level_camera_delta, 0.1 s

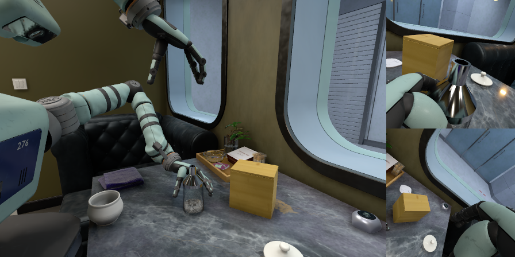R -35 -13 409, 0 100 0, 99 0 15, 81, tips 13 -10 103, 18 89 104, 3 90 105. L -5 295 499, 11 54 -83, -99 0 -13, 81, tips 13 10 103, 18 -89 104, 3 -90 105. Camera 1105, 0 21 98, 100 2 0

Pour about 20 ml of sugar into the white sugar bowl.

R500500500500500500500 L500500500t500496501i500504501m500504500
